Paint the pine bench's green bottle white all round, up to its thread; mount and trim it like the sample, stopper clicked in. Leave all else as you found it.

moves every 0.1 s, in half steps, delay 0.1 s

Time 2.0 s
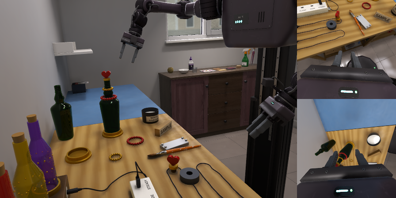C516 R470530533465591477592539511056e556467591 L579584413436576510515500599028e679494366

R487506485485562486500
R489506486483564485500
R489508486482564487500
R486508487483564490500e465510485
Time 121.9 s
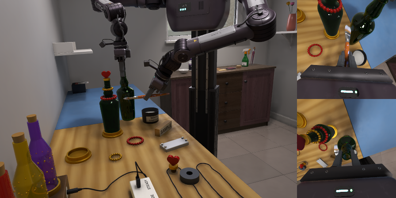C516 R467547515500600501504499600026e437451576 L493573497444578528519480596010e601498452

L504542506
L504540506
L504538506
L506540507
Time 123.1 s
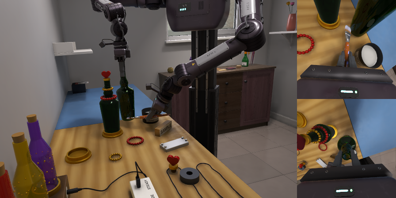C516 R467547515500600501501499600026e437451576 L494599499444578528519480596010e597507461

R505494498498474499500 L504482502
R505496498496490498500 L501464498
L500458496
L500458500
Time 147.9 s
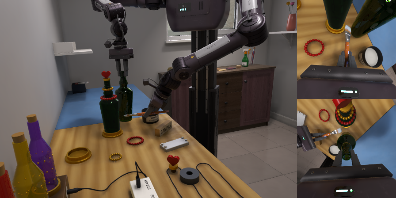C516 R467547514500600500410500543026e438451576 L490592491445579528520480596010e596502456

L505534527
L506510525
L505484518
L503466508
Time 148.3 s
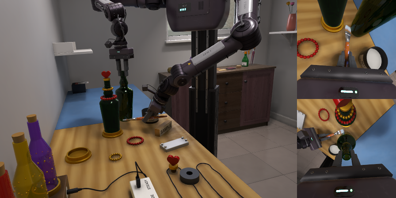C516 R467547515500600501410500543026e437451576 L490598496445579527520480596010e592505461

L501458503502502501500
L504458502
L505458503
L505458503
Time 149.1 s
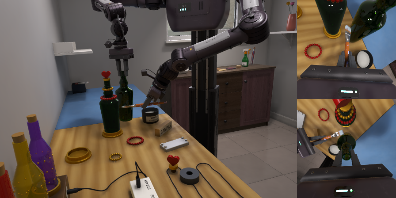C516 R467547515500600501410500543026e437451575 L490581496445579528520480596010e596500455

L504458502
L504458500
L504460500
L504460502
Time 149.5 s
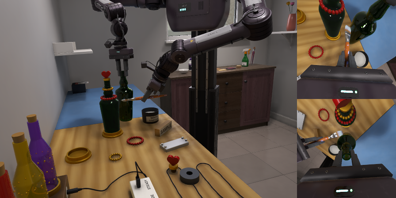C516 R467547515500600501410500543026e437451575 L491572495445579527519480596010e597497452

L503460504
R504496500497496501500 L503464504
R503496499497480501500 L504476502
R503496499498468499500 L504492502
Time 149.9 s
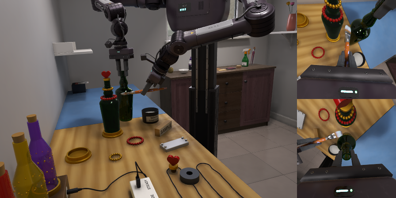C516 R467547515500600501408499540026e437451576 L491564495445579527519480596010e598494450

R504496500498476499500 L503514504
L503530504
L503538504
L503540504
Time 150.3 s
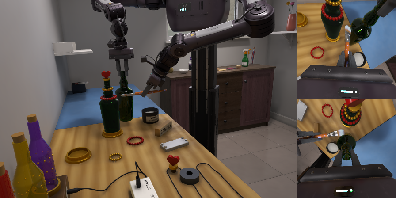C516 R467547515500600501404500527026e437451576 L490568495445578528520480596010e598495450

L504540506
L504538506
L503538504
L503540504
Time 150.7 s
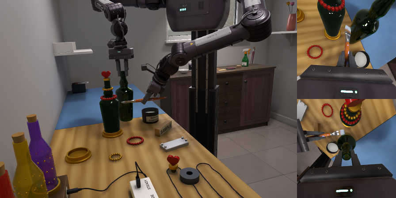C516 R467547515500600501404500527026e437451576 L490577496445579528520480596010e597498453

L505538504
L503538504
L502538505
L502538505
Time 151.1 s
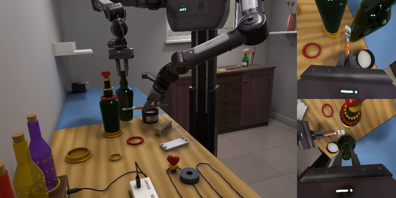C516 R467547515500600501404500527026e437451576 L490586496445579528520480596010e596501456

L503536504
L503536504
L505538504
R504494500497494501500 L502534505
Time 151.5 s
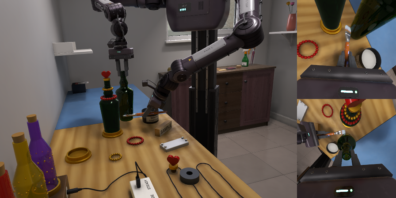C516 R467547515500600501404500527026e437451576 L490595497445579528520480596010e594504459

R503494499498462499500 L505520503
R503496499498436499500 L508502502
R504496500497452501500 L507482499
L504466500
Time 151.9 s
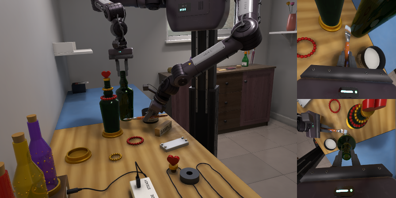C516 R467547515500600501400500497026e437451576 L491598497445579528520480596010e593506461

L503458499
R504496500498500499500 L502458501
L502458501
L503458499
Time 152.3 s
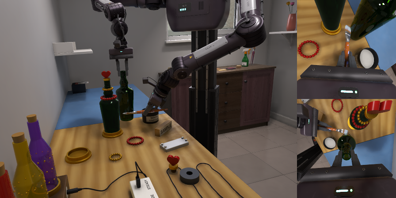C516 R467547515500600500400500494026e437451576 L491589497445579528520480596010e595503458

R502496501 L503458499
L502460501
L502460501
L502460501
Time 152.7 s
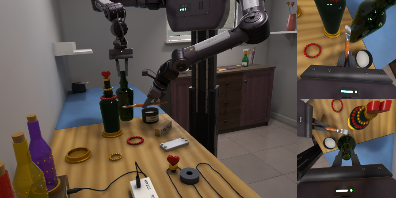C516 R467547515500600500400500494026e437451576 L491581496445579528520480596010e596500455

L503458499
L503458499
L503458499
L502460501
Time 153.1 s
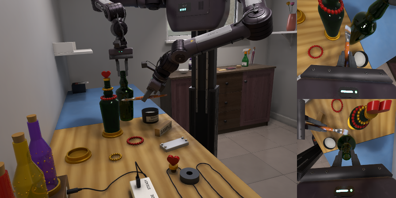C516 R467547515500600500400500494026e438451576 L491572496445579528520480596010e598497452

L504460502
L504464502
L504478502
hold
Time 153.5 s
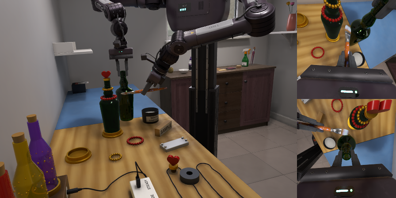C516 R467547515500600500400500494026e438451576 L491564495445579527520480596010e598494450

hold
hold
hold
hold
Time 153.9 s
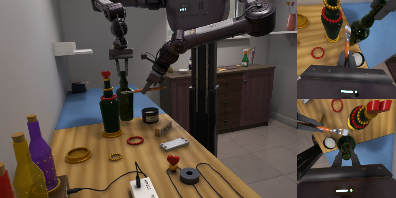C516 R467547515500600500400500494026e438451576 L491564496445578528520480596010e598493449

hold
hold
hold
hold
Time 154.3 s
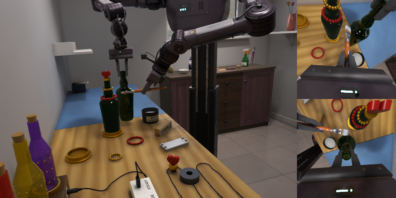C516 R467547515500600500400500494026e438451576 L491564496445578528520480596010e598493449

hold
hold
hold
R504496500497480501500 L503500504
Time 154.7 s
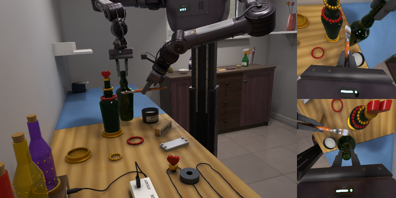C516 R467547515500600500400500494026e438451576 L491564496444578528520480596010e598493449

R504496500497462501500e501494494 L502504505
R504494500498472499500 L502518505e493512510
L502532505
L501536507
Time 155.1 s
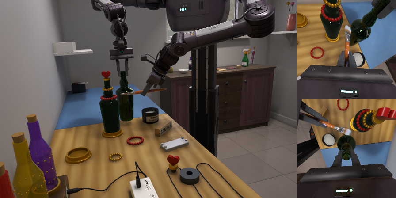C516 R467547515500600501403500476026e437450576 L491568496445578528519480596010e598496451

L503538508
L504538506
L504538506
L504538506
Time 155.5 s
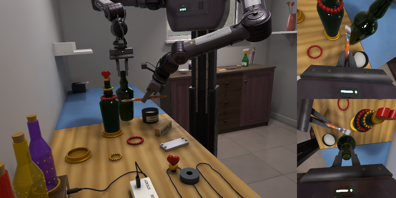C516 R467547515500600501403500476026e437450576 L490575497445579528519480596010e597498453

L506540507
L503538508
L503536508
L504538506
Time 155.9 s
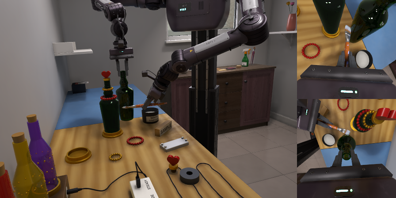C516 R467547515500600501403500476026e437450576 L490584498445578528520480596010e596501456

L504538506
L503538508
L504538506
L504538506
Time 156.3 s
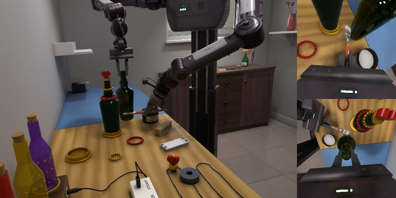C516 R467547515500600500403500476026e437450576 L490593499445579528520480596010e594504459

R504496500497496501500 L502532505
R504496500497478501500 L503520504
R503496499498464499500 L503504504
R504496500498474499500 L502482501
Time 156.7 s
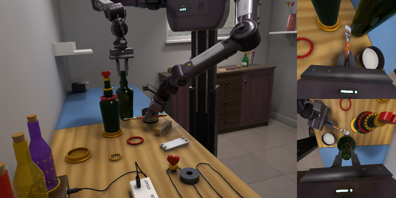C516 R467547515500600500406500465026e437450576 L490599499445579528520480596010e592506462

R504496500 L503464499
L502458496
L504458497
L502458496
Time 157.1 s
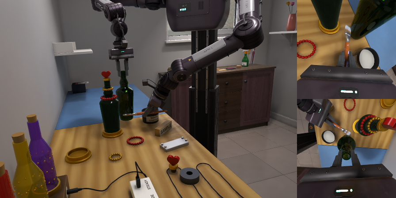C516 R467547515500600500409500458026e437450576 L490592499445579528520480596010e594505460

L503460499
L503460499
L503458499
L503458499
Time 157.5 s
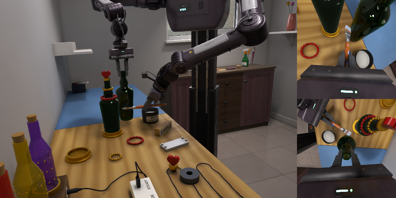C516 R467547515500600500409500458026e437450576 L490584498445579528520480596010e596501456

L503460499
L503460499
L503458499
L503458499
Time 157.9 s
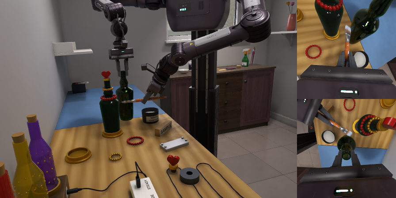C516 R467547515500600500409500458026e438450576 L490575497445579527519480596010e597498453

L503460499
L503460499
R503496499499496502500 L502464501
R503496499499478502500 L503478504
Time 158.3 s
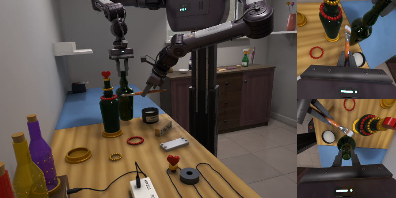C516 R467547515500600500409500458026e438450576 L490566496445579527519480596010e598495451

R504496500498464499500 L501492503
R504496500498474499500 L500512504
R504496500498490499500 L501528507
L503538508
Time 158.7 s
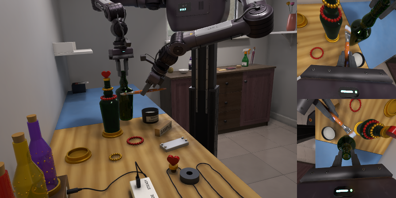C516 R467547515500600501418500443026e437450576 L490567497445579528519480596010e597495450

L504540506
L506540507
L506540507
L505540509
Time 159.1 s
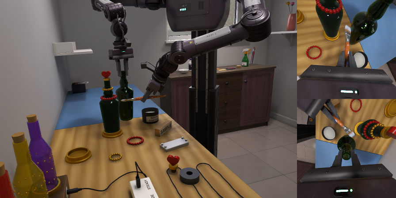C516 R467547515501600501418501442026e437450576 L490575497445578528520480596010e597498453

L503540508
L504538506
L504538506
L504538506
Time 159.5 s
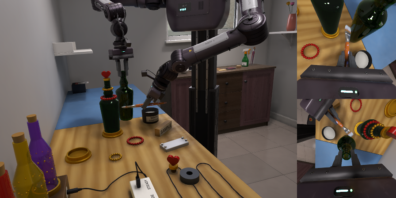C516 R467547515501600501418501442026e437450576 L490584499445579528520480596010e596501456

L503538508
L504538506
L504538506
L504538506
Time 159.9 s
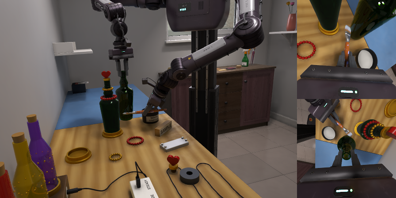C516 R467547515501600501418501442026e437450576 L490593500445579528520480596010e594504459

L505534504
L503520488
L503500475
L507462466
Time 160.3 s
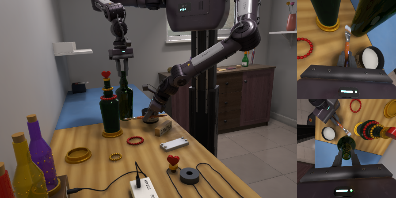C516 R467547514501600499418500442026e437450576 L490599499445578528520480596010e592506462

L518434471
L550442488499500497500
R504494502502498501500 L583466513499502493500
R504494502502490501500 L592478535498508486500
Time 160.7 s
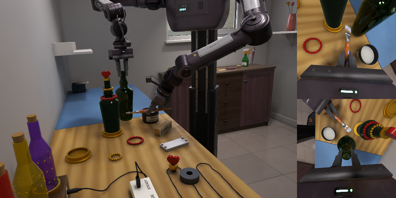C516 R467547514501600500419500442026e438451576 L497588494446580528520480596010e599501455

R504496502499480502500 L579480549494514480500
R501498503499476502500 L551480555492518474500
R501498503500478500500 L531480557494520471500
R501496503501486498500 L518482551492520470500
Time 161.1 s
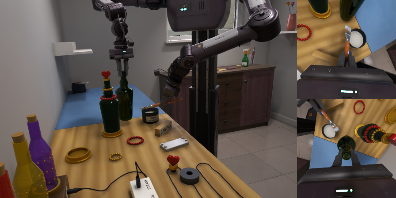C516 R467547514500600500428500431026e437451576 L512584505462588529527480594010e603498452

L513490546490520469500
L506510534489514468500
L501526521488506470500
L499526511491502478500
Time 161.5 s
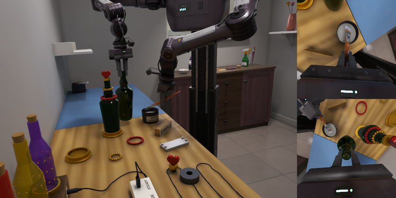C516 R467547515501600500431501428026e437451576 L514584513488596526533480592010e585496456

L499520506493500488500
L501508503498498499500
L504498500503496508500
L511490496507494519500
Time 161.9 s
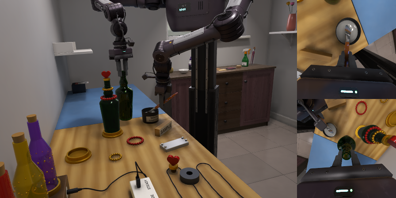C516 R467547515501600500431500428026e437451576 L513588514494597522531481593010e576497461

L513486495509490527500
L515484496511490528500
L514484498511490528500
R502496501 L510486498508492521500
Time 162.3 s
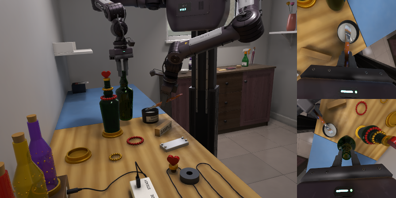C516 R467547514501600500431500428026e437451576 L515585513475593528529480594010e591498455

L507492499505494513500
L504496502503498508500
L502498501
L502498501500500500500
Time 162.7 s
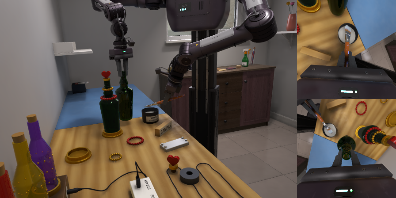C516 R467547514501600500431500428026e437451576 L516584512466589530528479594010e601498453

hold
hold
hold
hold
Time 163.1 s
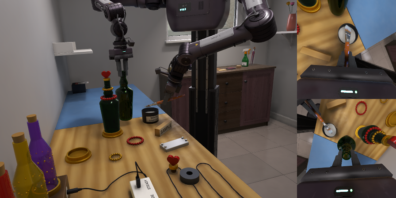C516 R467547514501600500431500428026e437451576 L516584512466589530527479594010e601498453

hold
hold
L498502486500496504500
L489506468502492510500
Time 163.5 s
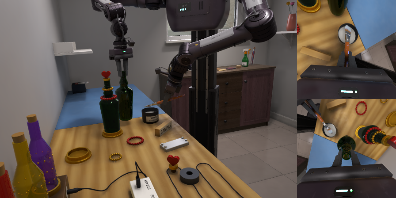C516 R467547514501600500431500428026e437451576 L516584512466589530527479594010e601498453

L473512445505488518500
L455516428504486524500
L431514436503488521500
L411512458502492514500
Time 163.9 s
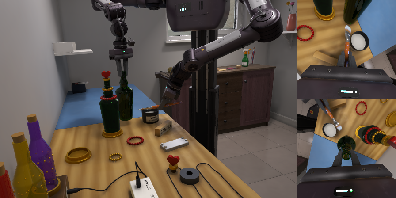C516 R467547514501600500431500428026e437451576 L508587499452583528521480596010e606499452

L405522481500496509500
L418536496500498504500
L454546509
L487548518499500502500
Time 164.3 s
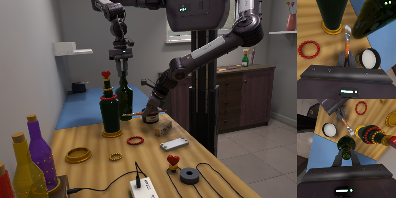C516 R467547515501600500431501428026e438451576 L488593496446579528520479596010e592502458

L506534525
L508508526
L506484516
L504466506
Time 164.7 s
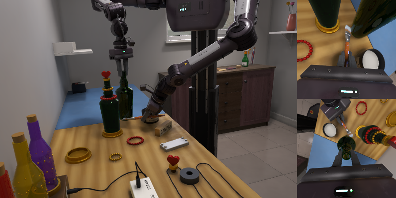C516 R467547515501600501431501428026e437450576 L488599500446579528520480596010e589506463

L503458499
L504458497502502501500
L505460498
L505460498
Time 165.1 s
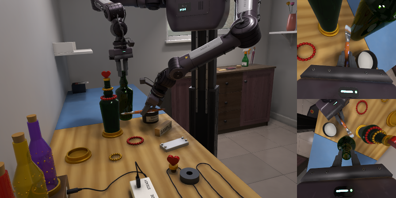C516 R467547515501600501431501428026e437450575 L488589499446579528520480596010e592502458

L504458500
L503458499
L503458499
L504460500
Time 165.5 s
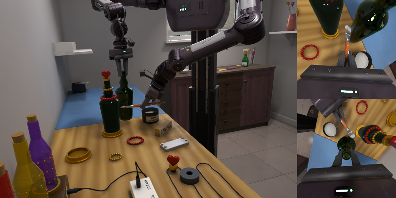C516 R467547515501600501431501428026e437450575 L489582499446579527519480596010e593500456

R503496499 L504458497e507492490
L504458500
L504460500
L503460499
